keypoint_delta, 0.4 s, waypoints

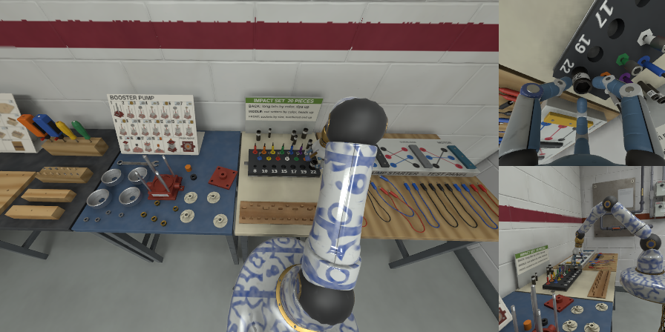R 312 647 558, 3 98 21, -10 -20 97, 36, tips 0 -26 147, 23 14 146, -22 13 146. Base. Camera 727, 0 78 63, 100 0 0

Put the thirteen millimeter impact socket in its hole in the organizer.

R502451532490496526512500489t500510496i487493495m512493495 B500500500
